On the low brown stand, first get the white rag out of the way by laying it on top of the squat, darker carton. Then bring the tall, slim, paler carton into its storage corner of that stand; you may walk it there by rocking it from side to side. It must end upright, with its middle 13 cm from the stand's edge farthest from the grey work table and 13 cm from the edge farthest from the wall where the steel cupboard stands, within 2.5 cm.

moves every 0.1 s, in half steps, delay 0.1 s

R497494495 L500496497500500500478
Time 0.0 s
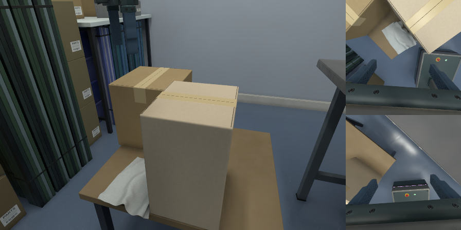C529 R580530311500600500545500411110e530432249 L472521369500600500545500411110e388468336

L497508500500504500500
L496526502500512500500
L494552508500524500500
R497496495 L493576512500534500500
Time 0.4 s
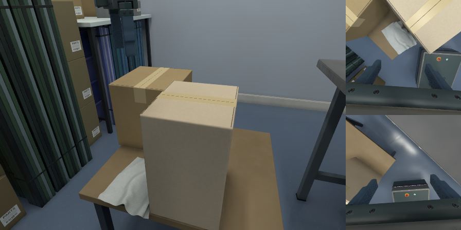C529 R580530311500600500545500411110e530432248 L472525369500600500540500408088e388469335

L490592515500540500500
L490600515501544498500
L489604517503546500500
L489606517503548500500
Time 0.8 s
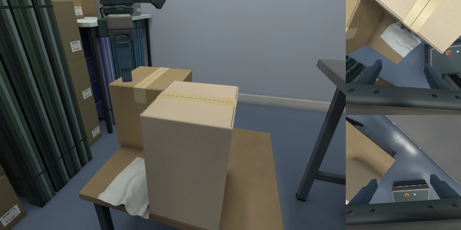C529 R580530311500600500545500411110e530432248 L471539372500600499520499402088e390472331

L489606517503548500500
L489606517501548498500
L489604517500546500500
L490600518500544500500
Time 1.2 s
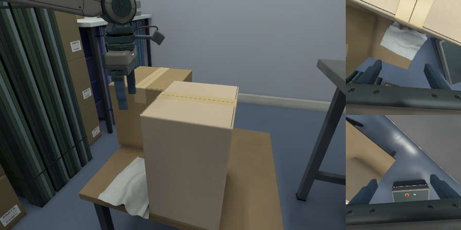C529 R580530311500600500545500411110e530432248 L469557375500600500493500400088e396475327

L491586514503538500500
L492566509503530500500
L493542505501520498500
hold
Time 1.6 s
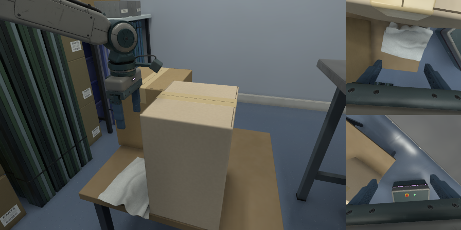C529 R580530311500600500545500411110e530432248 L468572378500600500471500404088e405478325

hold
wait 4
L500494497
hold
hold
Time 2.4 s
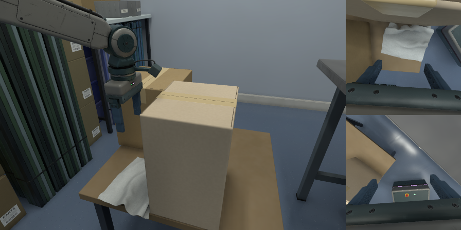C529 R580530311500600500545500411110e530432248 L467573378500600500469500405088e405478325

hold
hold
R497498495 L500500497
R497510495e502512501 L500510497e504516501
R497526495e502526501 L500526497e504532501
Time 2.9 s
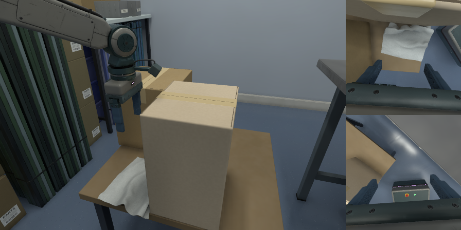C529 R580531311500600500545500411110e530433248 L467574378500600500469500405088e405478325

R497544495e500546500 L498544499e504548501
R498558496e497564497 L498558499e508556499
R498566496e494572495 L498568499e513560500
R498566496e495570496 L500566497e511560499
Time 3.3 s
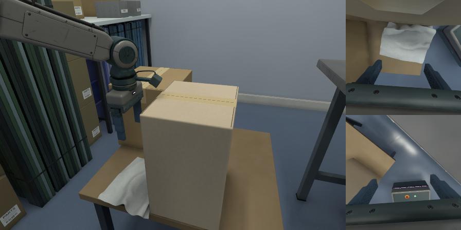C529 R580540311500600500545500411110e530442248 L467583378500600500469500405088e405487325

R498558496e498562499 L500558497e508560499
R498556496e500560500 L500554497e506560499
R498554496e500558500 L498554499e504558501
R497556497e500560500 L498558499e507560501
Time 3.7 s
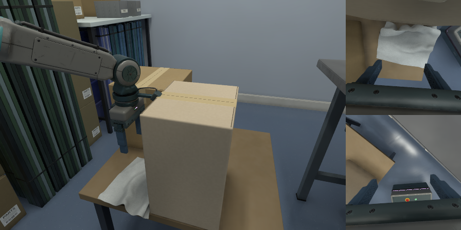C529 R580550311500600500545500411110e530452248 L467593378500600500469500405088e406497325

R497556497e500560500 L498558499e507560501
R497554497e500560500 L501556498e506560499
R498546496e502554501 L500546497e499558502
R498532496e505538504 L500532497e496548502
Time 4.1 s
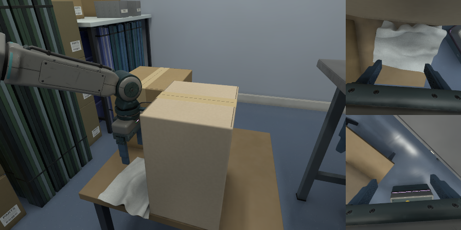C529 R580560311500600500545500411110e530462248 L468603378500600500469500405088e406507325

R498516496e505518504 L498516499
Re503506503
hold
hold
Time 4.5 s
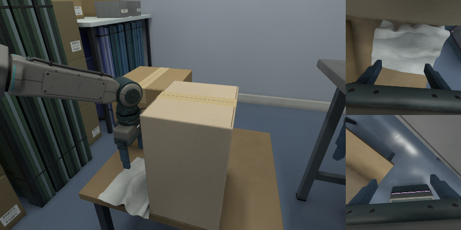C529 R580563311500600500545500411110e530464249 L467605378500600500469500405088e405510325

L498524499
R497496495 L498550499502500501500
L498574499
L500582500
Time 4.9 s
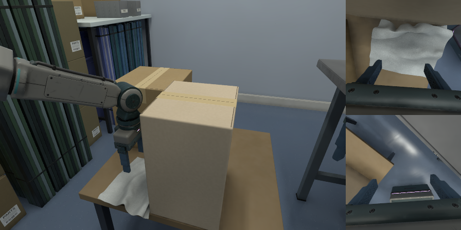C529 R580563311500600500545500411110e530464249 L467610378500600500469500405088e407511325

L500580500
L498572499
L500562497
L500552497
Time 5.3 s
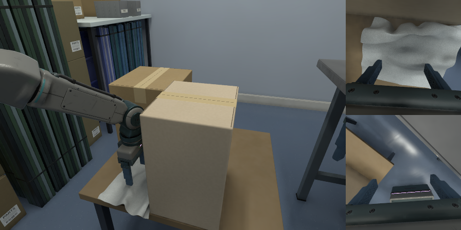C529 R580563311500600500545500411110e530464249 L467625378500600500469500405088e422511326

L500534497
hold
hold
hold
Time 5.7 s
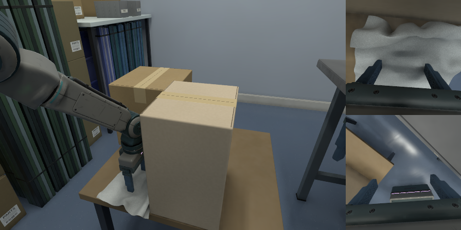C529 R580563311500600500545500411110e530464249 L467630378500600500469500405088e428510328

hold
hold
L498502499500500500490
L498502499500500500490
L498502499500500500490
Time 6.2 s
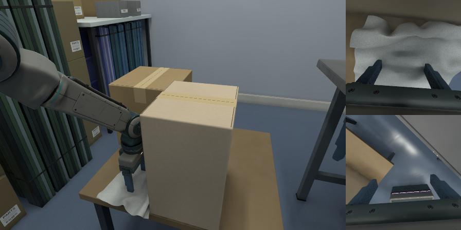C529 R580563311500600500545500411110e530464249 L467630378500600500469500405088e429510328

hold
L498502499500500500490
L497502497500500500490
L497502497500500500490
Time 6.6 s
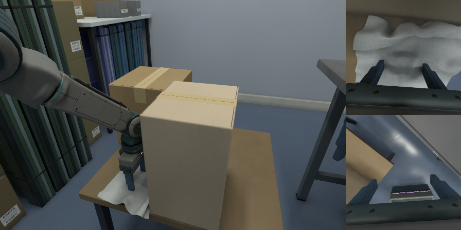C529 R580563311500600500545500411110e530464249 L467630378500600500469500405078e429510328

L497502497502500501490
hold
L498502496500500500490
L498502496500500500490
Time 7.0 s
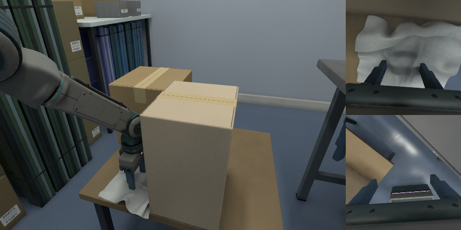C529 R580563311500600500545500411110e530464249 L467630378500600500469500405069e429510328

L498502496500500500490
hold
L498502496500500500490
L497502497500500500490
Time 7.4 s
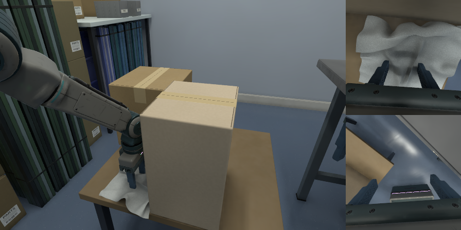C529 R580563311500600500545500411110e530464249 L467630378500600500469500405056e429510328

L497502497500500500490
L497502497500500500490
L497502497500500500490
L497502497500500500490
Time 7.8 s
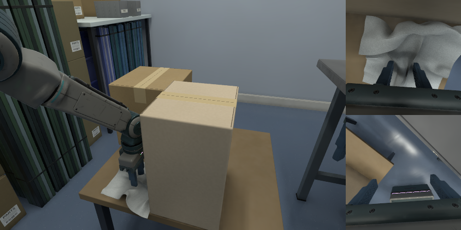C529 R580563311500600500545500411110e530464249 L467630378500600500469500405037e429510328

L497502497500500500490
L497502497500500500490
L497502497502500501490
L497502497502500501490
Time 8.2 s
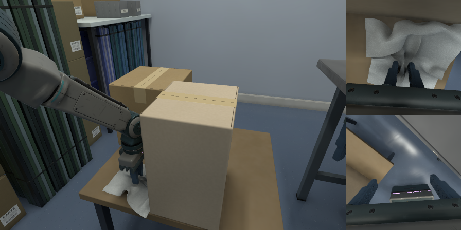C529 R580563311500600500545500411110e530464249 L467630378500600500469500405021e429510328

L498502496500500500491
L498502496500500500494
hold
hold
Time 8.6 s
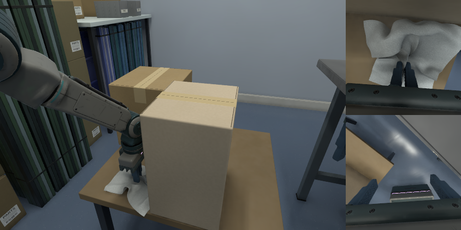C529 R580563311500600500545500411110e530464249 L467630378500600500469500405005e429510328

L497484497
L498458499501500498500
L498418499
L498384499504500498500
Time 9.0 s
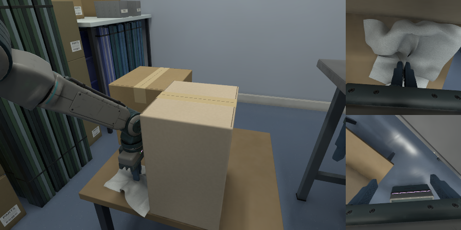C529 R580563311500600500545500411110e530464249 L467625378500600501469501405003e421511326

L498360496504500498500
L500352497504500498500
L500350497504500498500
L501350498
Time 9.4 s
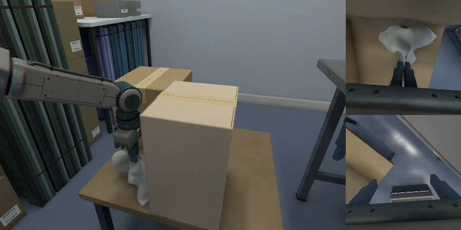C529 R580563311500600500545500411110e530463249 L467602378501600503469504405003e402510325

L501350498504500498500
L501350498
L500350497504500498500
L500350500
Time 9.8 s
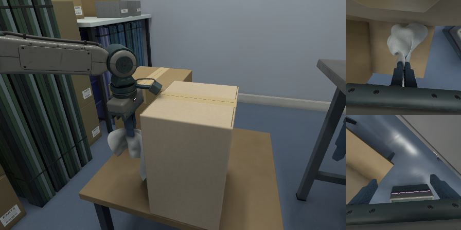C529 R580563311500600500545500411110e531463249 L468581378502600506469506405003e392506329

L501352508504500498500
L504354524
L507364548504502498500
L511376571504502498500
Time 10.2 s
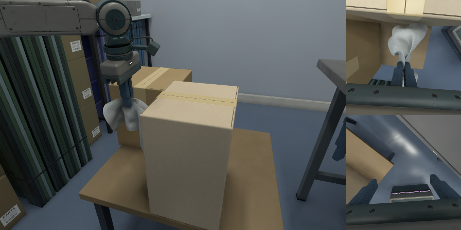C529 R580563311500600500545500411110e530463249 L468555382503600508469509405003e383494342

L516400596506500499500
L519420615506500499500
L522440627
L523450633504500498500
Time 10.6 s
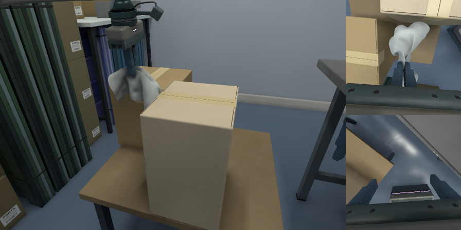C529 R580563311500600500545500411110e530464249 L471542397503599511469511406003e386487352

L522456637505500497500
L523460638
L523460638507500498500
L523460638
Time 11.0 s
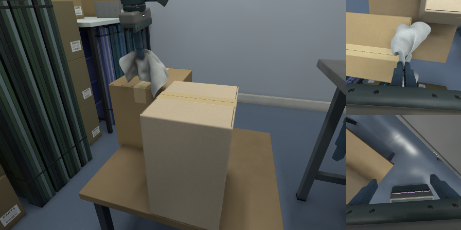C529 R580563311500600500545500411110e531463249 L475535420504599512469513406003e396483360

L523464636507500498500
L521470632
L517492602506500499500
L511518566506500499500
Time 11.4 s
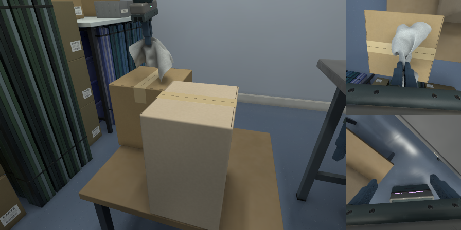C529 R580563311500600500545500411110e531463249 L479530445506599514469515406003e417478367

L506528531
hold
hold
hold
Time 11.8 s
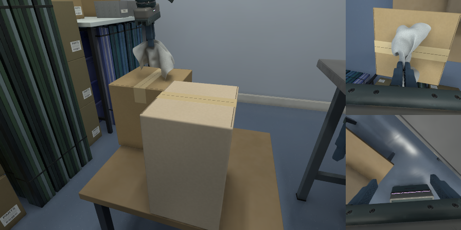C529 R580563311500600500545500411110e531463249 L479534449506599516469517406003e422478367

hold
hold
hold
L500516497
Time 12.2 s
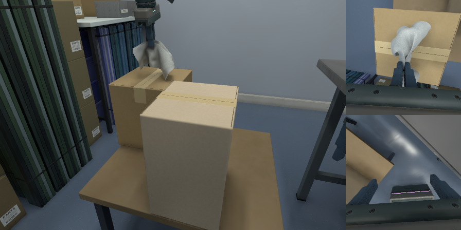C529 R580563311500600500545500411110e531463249 L480534449506598516469517406003e422478367

L500538497
L500564497
L498576499
L498578496
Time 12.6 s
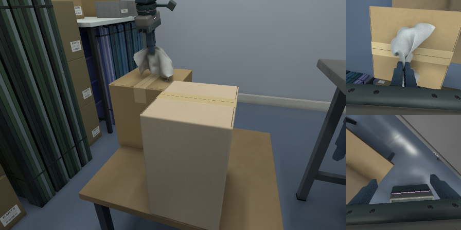C529 R580563311500600500545500411110e531463249 L480541449506599516469517406003e424479366

L498572496
L498562496
L498552496
L498532496
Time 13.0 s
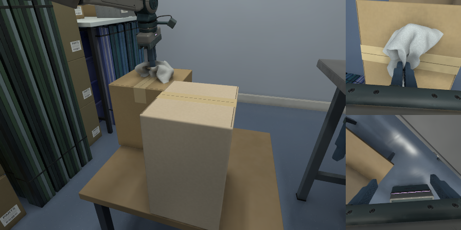C529 R580563311500600500545500411110e531463249 L480553449506599516469517406003e429481364

L500514497
hold
hold
hold
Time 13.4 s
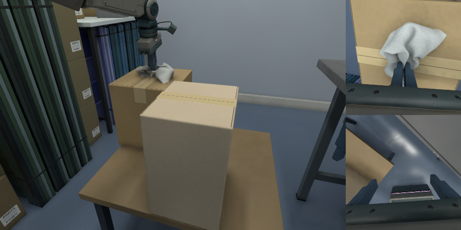C529 R580563311500600500545500411110e531463249 L480557449506598516469517406003e432481364

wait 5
L498492496500500500540
L498492496500500500540
L498492496500500500540
L498494496500500500540
L498494496501500498538
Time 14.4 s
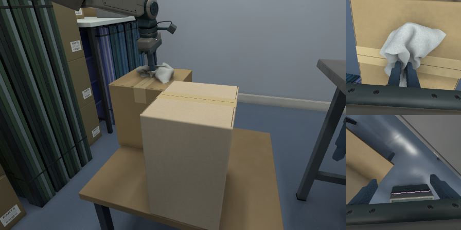C529 R580563311500600500545500411110e531463249 L480556449505599516469517406033e431481364

hold
hold
L498494499500500500500
hold
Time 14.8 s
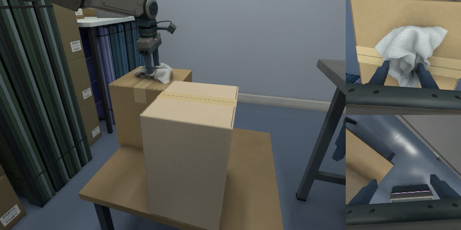C529 R580563311500600500545500411110e531463249 L479556449506598517469518406060e430481364

hold
hold
hold
L499472494500500497540
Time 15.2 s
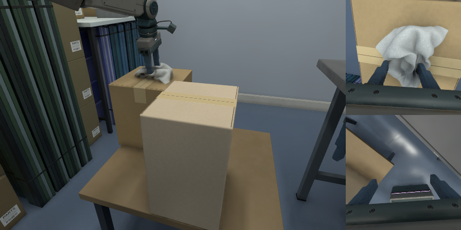C529 R580563311500600500545500411110e531463249 L479556449506598516469517406060e431481364

L502444491497502495540
L510408482493502489540
L521386465490502487540
L540388439488502483527
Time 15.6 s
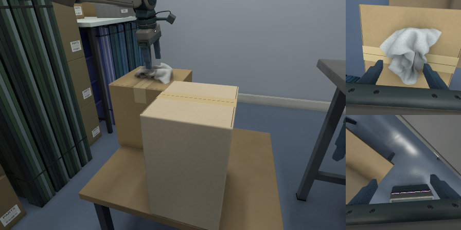C529 R580563311500600500545500411110e531463249 L481545447510599514469516406101e424480365

L554404415487502481500
L569434394485502480500
L578460383487502481500
L583482374486502483500
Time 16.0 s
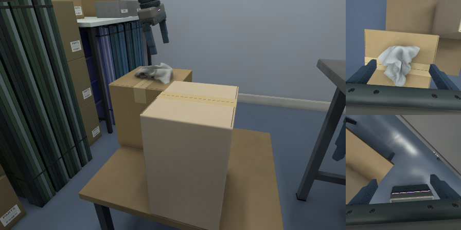C529 R580563311500600500545500411110e531463249 L491532433521598507470513406110e416482364

L584494373487502484500
L584498373489502485500
L586498371490502484500
L586498371490502484500
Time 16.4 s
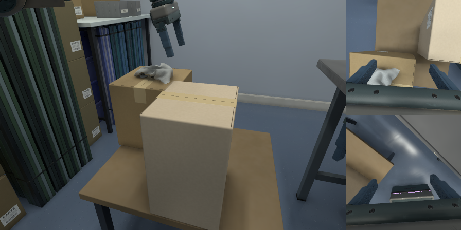C529 R580563311500600500545500411110e531463249 L504532415528596501470510405110e417488359

L583498371489502485500
L583498374489502485500
L583498374489502485500
L583498374490502484500
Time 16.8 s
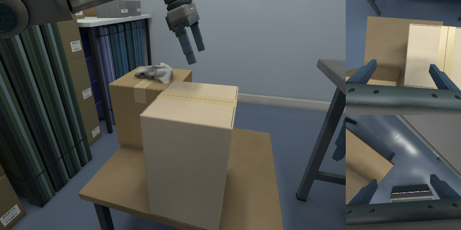C529 R580563311500600500545500411110e530463249 L519532392537593495470507405110e423498348

L583498374490502484500
L583498374490502484500
L583500374489502485500
L581506377489502485500
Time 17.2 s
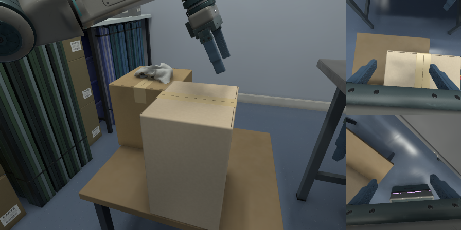C529 R580563311500600500545500411110e530463249 L533533371545589489469504405110e431506335

L575516388489502485500
L555532418490502487500
L532542449492502488500
L513534477
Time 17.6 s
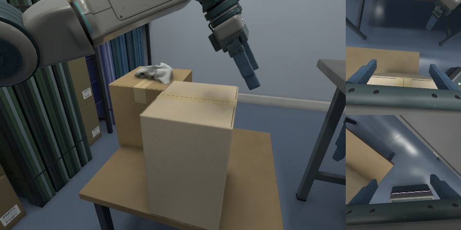C529 R580563311500600500545500411110e530463249 L544537356551584483468500405110e437510324

L502518491
hold
hold
hold
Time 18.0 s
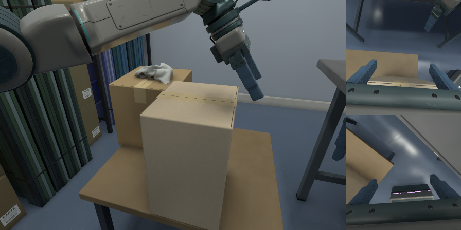C529 R580563311500600500545500411110e530463249 L544540355553583482468500405110e437511323

L498516499
L499538502500498500500
L499560502
L496568502
L487558503
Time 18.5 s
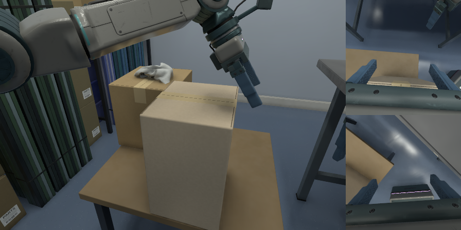C529 R580563311500600500545500411110e530463249 L544547356553583482469500405110e436511321

L476540507501500498500
L468520510
L461508512
L454500514
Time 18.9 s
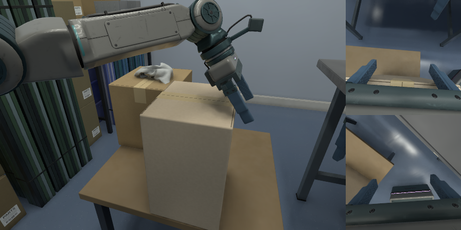C529 R580563311500600500545500411110e530463249 L541554357553583483469500405110e432512321

L445498519
L425500529
L412502534
R494494498 L407502537
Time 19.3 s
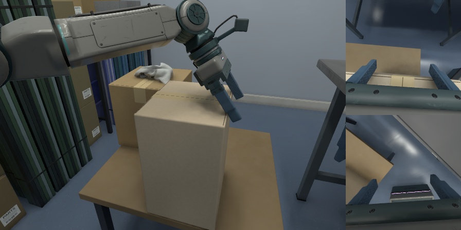C529 R581563311500600500545500411110e531463249 L535553359554582483469500405110e426512324

L407500537
L408500536
R497494495 L410500534
R497494495 L411500535502500501500
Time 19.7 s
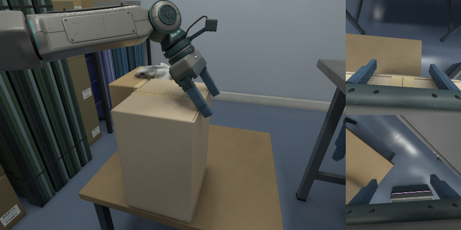C529 R580563311500600500545500411110e530465248 L519553366554582483469500405110e409508332

L408500536
L408500536
L408502536
L410502534
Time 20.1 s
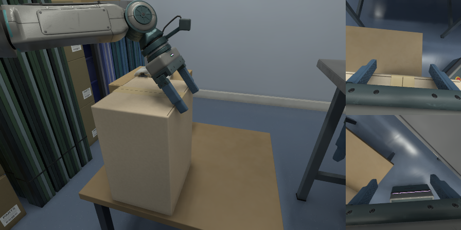C529 R580563311500600500545500411110e530465248 L506553371554582483470500405110e395502338

L412502534
L420502530
L434502526
L455502517
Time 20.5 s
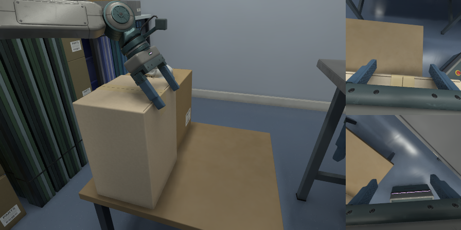C529 R580563311500600500545500411110e530465248 L495553375554582483470500405110e386495342

hold
hold
hold
hold
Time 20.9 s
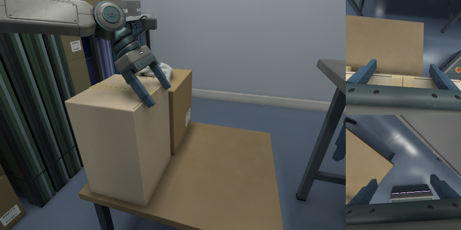C529 R580563311500600500545500411110e530465248 L491553377555582483470500405110e382492344

hold
L505486497
L520468491
L540444483
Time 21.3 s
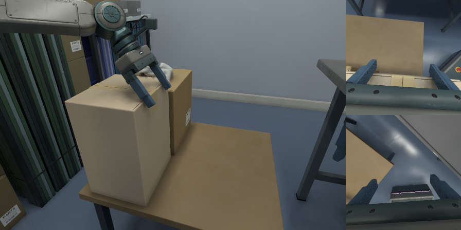C529 R580563311500600500545500411110e530465248 L491553377554583483470500405110e382492344

L553424479
L562410476
R498496493 L563402477
L552412481
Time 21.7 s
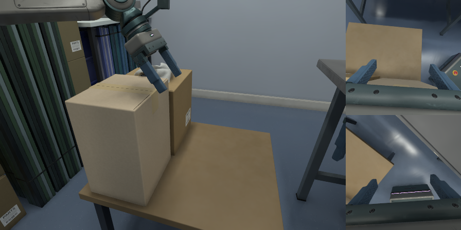C529 R580563311500600500545500411110e530465248 L499541375554583483469501405110e386493346

L538430485
R495494496 L523456491
hold
hold
